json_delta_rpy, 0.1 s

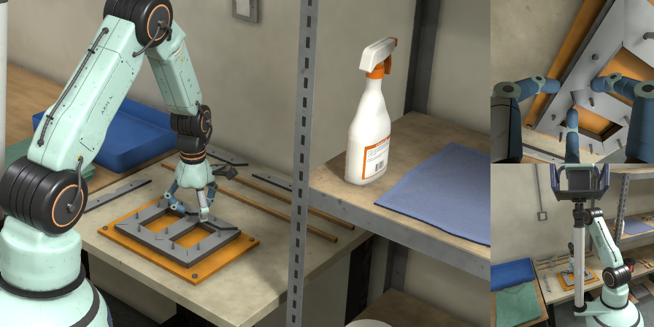R 376 241 41, 5 1 -100, -92 -39 -5, 47, tips 0 -26 137, 29 17 134, -30 17 134. Base. Camera -281 -1295 1059, 40 79 -47, 89 -45 1

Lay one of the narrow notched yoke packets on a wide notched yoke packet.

{"arm": {"position": {"x": -0.5, "y": -0.3, "z": 7.1}, "grip": 0.38, "thumb": {"thumb_x": 0.0, "thumb_y": -6.0, "thumb_z": -1.0}, "index": {"index_x": 2.6, "index_y": 1.7, "index_z": 3.7}, "middle": {"middle_x": -2.6, "middle_y": 1.9, "middle_z": 3.7}}}
